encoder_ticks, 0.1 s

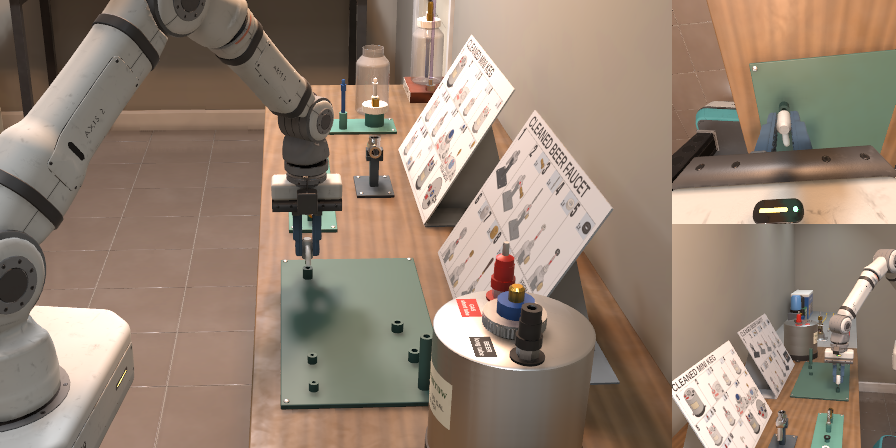R joints -59 44 90 0 45 141, 364 515 864, 0 1 -100, 99 15 1, 16. Torso joints 489. Camera 546 -947 1556, -8 91 -40, 100 10 1
1371,2551,3077,2048,2558,3653,16,489

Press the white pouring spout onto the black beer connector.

1371,2544,3074,2048,2568,3653,0,489
